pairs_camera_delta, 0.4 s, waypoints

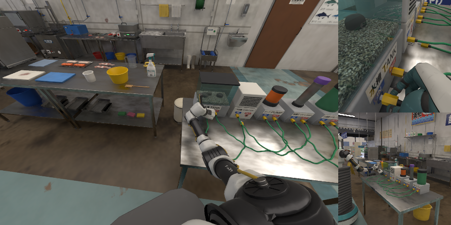R 291 10 880, 4 19 98, 100 7 -5, 4, tips 11 33 124, 15 61 126, 6 45 63, -10 43 56, -22 42 50. Base. Head -24 42. Camera 659, 1 -72 -69

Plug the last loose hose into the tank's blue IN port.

position x=+0 y=-3 z=+1 rotation rx=+0.3 ry=-0.2 rz=-0.1 grip=-4 thumb thumb_x=+7 thumb_y=+24 thumb_z=-9 index index_x=+4 index_y=-24 index_z=-10 middle middle_x=+0 middle_y=+0 middle_z=+0 ring ring_x=+0 ring_y=+0 ring_z=+0 little little_x=+0 little_y=+0 little_z=+0 | base forward=+0 left=+0 turn_left=+0.0 | head pan=+0.1 tilt=+0.0
